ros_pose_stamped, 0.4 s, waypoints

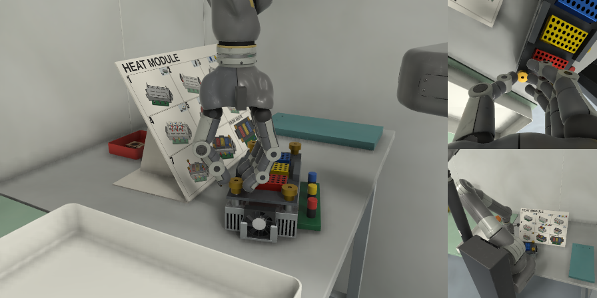R 337 298 106, -1 0 -100, -62 -79 0, 18, tips 0 -21 176, 30 17 178, 0 20 179, -30 18 178. Base. Camera -67 699 361, 69 -64 -35, -68 -73 0
pose: {position: {x: 0.3370, y: 0.2984, z: 0.1065}, orientation: {x: 0.945, y: -0.326, z: -0.003, w: 0.001}}
gripper: {position: 0.0179}
thumb: {thumb_x: 0.0000, thumb_y: -0.0212, thumb_z: 0.1765}
index: {index_x: 0.0303, index_y: 0.0171, index_z: 0.1779}
middle: {middle_x: 0.0000, middle_y: 0.0200, middle_z: 0.1786}
ring: {ring_x: -0.0303, ring_y: 0.0175, ring_z: 0.1779}
base: {forward: 0.0000, left: 0.0000, turn_left: 0.000}

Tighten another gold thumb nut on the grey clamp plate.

pose: {position: {x: 0.3381, y: 0.2990, z: 0.1060}, orientation: {x: 0.764, y: -0.645, z: -0.001, w: 0.000}}
gripper: {position: 0.0029}
thumb: {thumb_x: 0.0000, thumb_y: -0.0191, thumb_z: 0.1762}
index: {index_x: 0.0303, index_y: 0.0174, index_z: 0.1780}
middle: {middle_x: 0.0000, middle_y: 0.0135, middle_z: 0.1766}
ring: {ring_x: -0.0303, ring_y: 0.0174, ring_z: 0.1780}
base: {forward: -0.0002, left: 0.0000, turn_left: 0.001}
